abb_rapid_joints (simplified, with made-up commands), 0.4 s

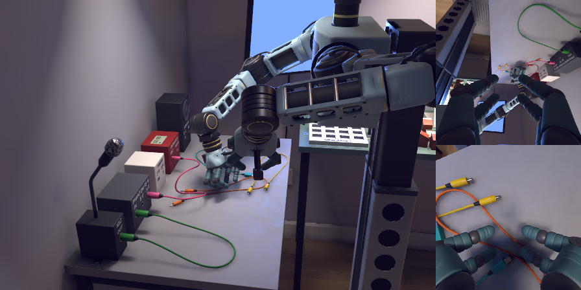R joints 60 23 -94 84 86 -74 -7, 361 -35 15, -35 15 -93, 41 91 -1, 35, tips 19 -26 110, 19 25 110, -19 25 109, -19 -25 110. L joints 66 132 -76 137 -39 69 1, 248 314 294, 11 -66 -74, 99 17 0, 31, tips 19 24 131, 19 -23 131, -19 -23 131, -19 24 131. Torso joints 751. Base. Camera 162 1184 717, 17 -90 -41, -98 -18 -2
T_ROB_R: MoveAbsJ [59.7,23.3,-93.9,83.7,86.2,-73.7,-6.9], v10, fine, tool0;
T_ROB_R: g_MoveTo 34.7;
T_ROB_R: Set_thumb [18.5,-25.5,110.0];
T_ROB_R: Set_index [18.6,25.4,109.7];
T_ROB_R: Set_middle [-18.6,24.9,109.5];
T_ROB_R: Set_ring [-18.6,-25.1,109.7];
T_ROB_L: MoveAbsJ [66.2,131.7,-76.4,136.6,-38.8,69.1,1.4], v10, fine, tool0;
T_ROB_L: g_MoveTo 30.8;
T_ROB_L: Set_thumb [18.6,23.5,130.8];
T_ROB_L: Set_index [18.6,-23.4,130.8];
T_ROB_L: Set_middle [-18.6,-23.2,130.7];
T_ROB_L: Set_ring [-18.6,23.5,131.0];
Set_torso [751.0];
Set_base [0.0,0.0,0.0];

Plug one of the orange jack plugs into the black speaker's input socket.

T_ROB_R: MoveAbsJ [58.1,21.7,-94.4,81.2,85.2,-72.3,-7.8], v40, fine, tool0;
T_ROB_R: g_MoveTo 34.6;
T_ROB_R: Set_thumb [18.5,-25.0,110.1];
T_ROB_R: Set_index [18.6,24.9,110.0];
T_ROB_R: Set_middle [-18.6,25.2,109.6];
T_ROB_R: Set_ring [-18.6,-25.4,109.8];
T_ROB_L: MoveAbsJ [66.1,131.4,-76.3,136.4,-38.8,69.1,1.5], v10, fine, tool0;
T_ROB_L: g_MoveTo 30.7;
T_ROB_L: Set_thumb [18.5,23.5,130.8];
T_ROB_L: Set_index [18.6,-24.2,130.7];
T_ROB_L: Set_middle [-18.6,-24.0,130.7];
T_ROB_L: Set_ring [-18.6,24.3,130.7];
